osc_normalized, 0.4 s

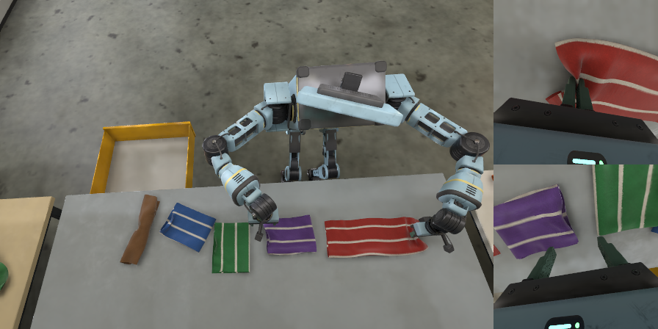R 548 -338 912, 0 1 -100, -1 -100 -1, 79. L 606 294 814, 0 -9 -100, 4 -100 9, 4. Base. Camera 828 -361 2000, -45 -3 -89, 4 100 -5

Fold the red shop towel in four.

[0.000, 0.000, 0.000, 0.000, 0.000, 0.000, -0.44, 0.002, -0.046, 0.152, 0.000, 0.000, 0.000, 0.89, 0.000, 0.000, 0.000]
